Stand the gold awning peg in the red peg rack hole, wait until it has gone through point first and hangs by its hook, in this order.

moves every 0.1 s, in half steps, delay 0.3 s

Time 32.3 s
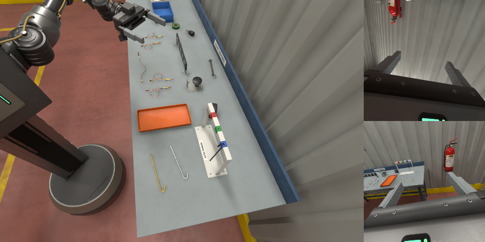C558 R359606203597509523523493403110e256647208 L479586392584509446554497584110e381581479

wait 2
L503506497497500503500
L510514493492502509500
L518524489488504516500e529514498
L525534485483504521500e541522497
L529542479477504529500e549526496
L533554470473504537500e559526494
L537564460470506542500e568530489
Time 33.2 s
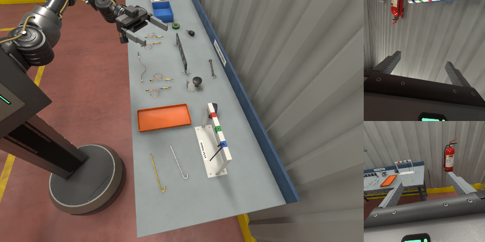C558 R359606203597509523523493403110e256647208 L481589390582512444556506583110e384582479

L538576450468506549500e580534481
L537586440468506557500e588534475
L534592430468506563500e594532467
L529600419469504567500e602536456
L522604409473502572500e607536446
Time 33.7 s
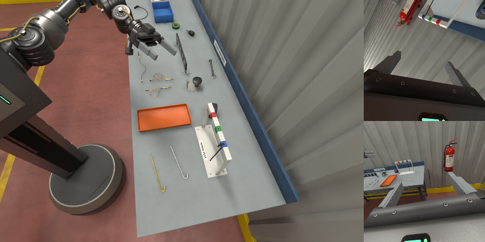C558 R359606203597509523523493403110e256647208 L490604381573524436550545574110e399590477

L513610399476500577500e610532433
L505612393482498582500e609526423
L493614388487496585500e610524412
Re500500500 L482612387496492587500e606516399
L472608389503488584500e602506390
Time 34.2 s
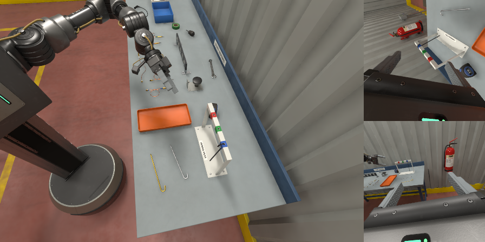C558 R359606203597509523523493403110e256647208 L496630360550545426512581557110e424598465

L464600396513484582500e593500380
L458596404521480579500e586494371
Re500498500 L455586415527476573500e572488367
L456578425536470567500e564480361
L457568437542466559500e551474358
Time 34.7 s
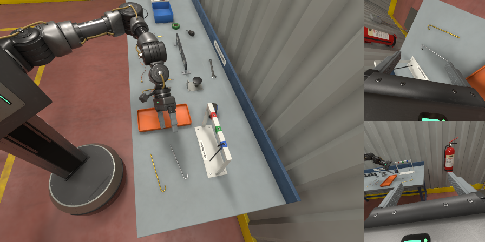C558 R359606203597509522523493403110e256647208 L490656332515569429450567555110e450601440

L462558446546462551500e540470357
L466546456548460543500e526466359
L471534465549458532500e514464367
L477522471550454523500e504462368
L485510477548454513500e494460379
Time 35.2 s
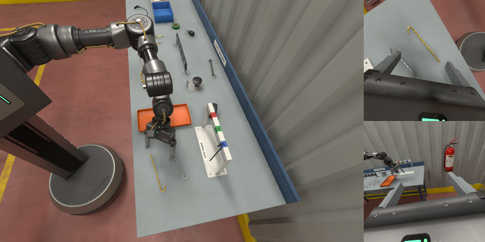C558 R359606203597509522523493403110e256647208 L480674316489589455413513547110e464597406

L490502480544454508500e487464383
L496498485540456501500e481470391
L498490486537458498500e477468405
L501486487533460493500e473466412
L502482487526464490500e475476426
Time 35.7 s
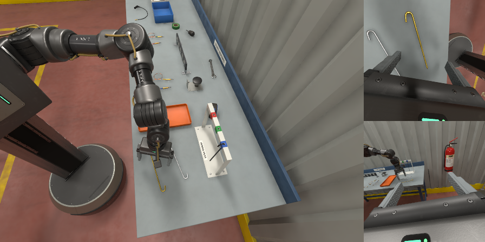C558 R359606203597509523523493403110e256647208 L476678310485598487401486510110e465588375

L503480489522468490500e475480434
L502482491518472491500e476482446
L502486493514478492500e480484458
L500488494510484493500
L501492496507490496500
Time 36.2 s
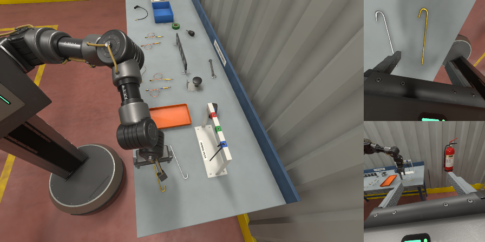C558 R359606203597509523523493403110e256647208 L476674306492599507403494475110e459581355

L499496498
hold
hold
L501504502500500500460
L499524504500500500460
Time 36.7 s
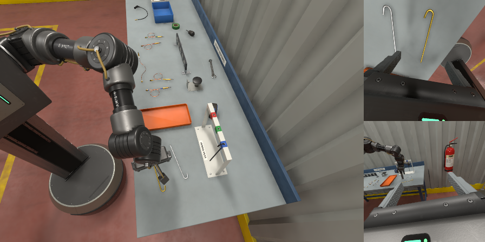C558 R359606203597509523523493403110e256647208 L476672305495599513406500465110e456579348

L496550507500500500460
L495574510500500500460
L495582512499500498460
L497572511500500500460
L496552507500500500460
L499532502498500501472e499516496
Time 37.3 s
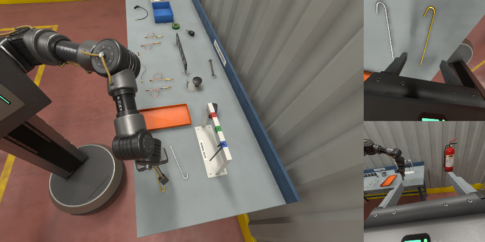C558 R359606203597509523523493403110e256647208 L476680306495599513406500465074e457585348

L498518501e500502500
Le500502500
hold
hold
L501500502500500500482
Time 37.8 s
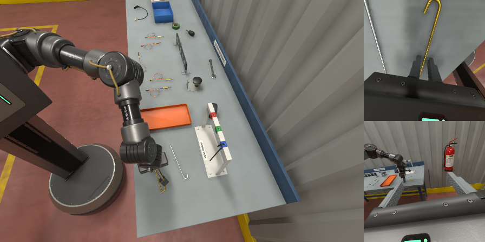C558 R359606203597509523523493403110e256647208 L475693308495599513406500465018e458592348

hold
hold
hold
hold
hold
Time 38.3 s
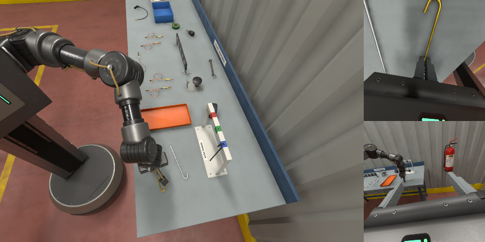C558 R359606203597509523523493403110e256647208 L475693308495599513406500465004e458592349

L500480500498500499500
L501458502493500498500
L508430506483500492500
L513410511474500489500
L526390518463498486500
L533382522456498484500e514434652
L544382529454498484500e504446659
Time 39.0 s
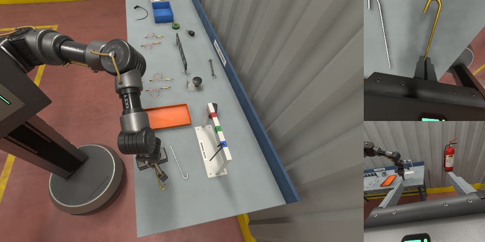C558 R359606202597509523523493403110e256647208 L476683308499600506406501465003e460587354

L549384532451500483500e495466657
L559388537451500483500e487486660
L566392541451500481500e479502654
L571400546451498481500
L576406547451498481500
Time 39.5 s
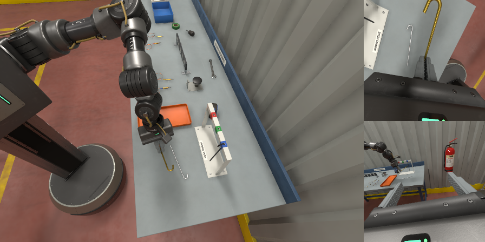C558 R359606203597509523523493403110e256647208 L486655315513594469407501464003e462573390

L581416552451498481500
L586422552449498481500
L588438554449498481500
L591448555451500481500
L593464557451498481500e477548550
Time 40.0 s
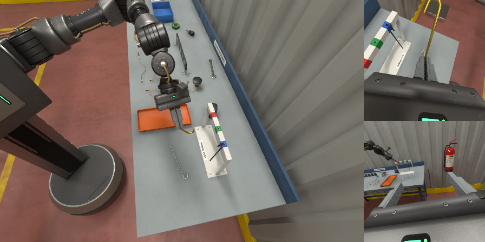C558 R359606203597509523523493403110e256647208 L504632326527570434407501463003e456578424

L593476557451498481500
L583492551456498484500
L569504545463498486500
L551510531472500489500
L533512520481500491500
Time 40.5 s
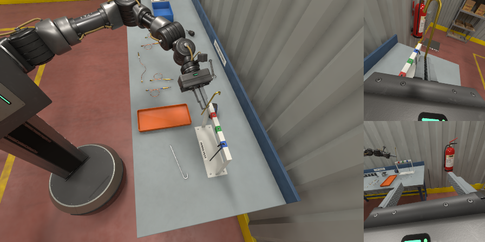C558 R359606203597509523523493403110e256647208 L526621340536533413408500462003e450591439

L515508508488500495500
hold
L499500498
hold
hold
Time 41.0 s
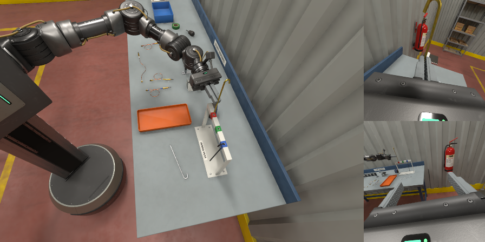C558 R359606203597509523523493403110e256647208 L536623347538514409408500461003e451600438

hold
L502504499
L504508501
L504514501
L502518499
L500526500
L498532501
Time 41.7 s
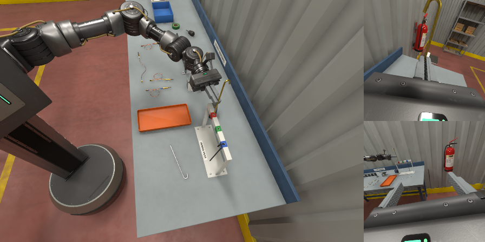C558 R359606203597509523523493403110e256647208 L536624346538514409408500461003e451600438

L498536501
L500540500
L502540499
L500538500
L500524500
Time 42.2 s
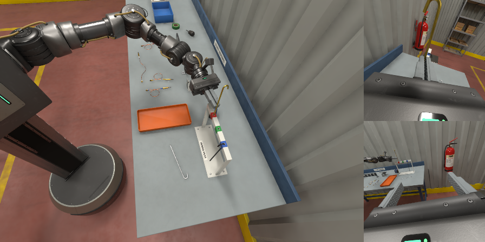C558 R359606203597509523523493403110e256647208 L536630346538514409408500461003e452603437

L500510500
hold
hold
L500500500500500500514
L500500500500500500510
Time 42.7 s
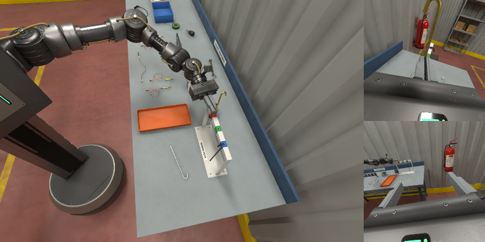C558 R359606203597509523523493403110e256647208 L536637346538514409408500461003e452606435

hold
hold
L497500505
L492498517
L487496533502496501520
L483488549504490505500
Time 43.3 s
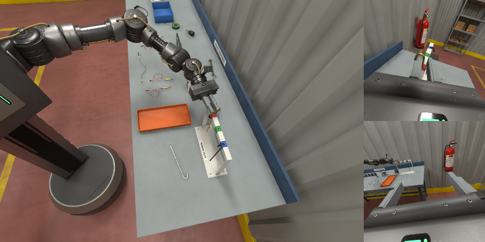C558 R359606203597509523523493403110e256647208 L536638346538514409408500461013e452606435

L479476566507482509540
L478462583509474510540
R499498502 L476458576510472512540
L478458562510474512540
L486468539509482510531
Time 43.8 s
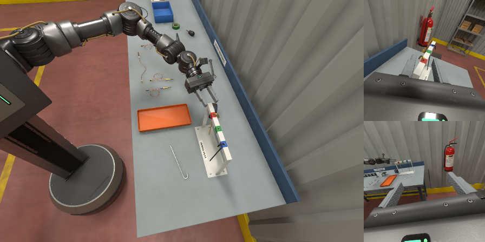C558 R359606203597509523523493403110e256647208 L533635357545518413411498454046e447604444

L495482518
L499496504
R502500501
hold
hold
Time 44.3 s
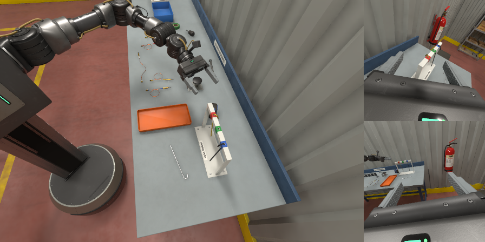C558 R358606203597509523523493403110e256647208 L529627368557527422420495440099e436600456

hold
hold
hold
hold
hold
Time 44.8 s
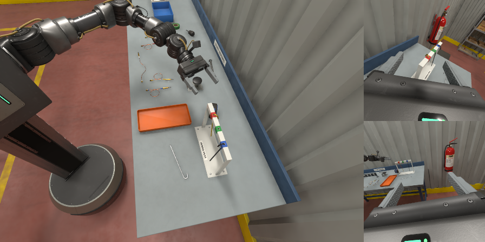C558 R359606203597509523523493403110e256647208 L529627368557527422420495440099e436600456

hold
hold
hold
hold
hold
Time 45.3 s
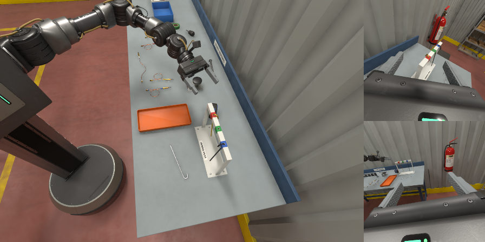C558 R359606203597509523523493403110e256647208 L529627368557527422420495440099e436600456

hold
hold
hold
hold
hold
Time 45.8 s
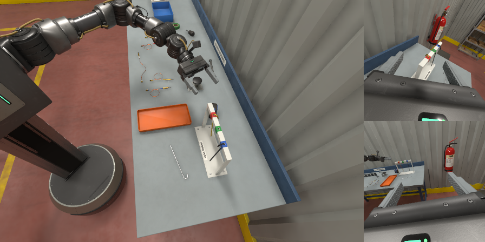C558 R359606203597509523523493403110e256647208 L529627368557527422420495440099e436600456

done
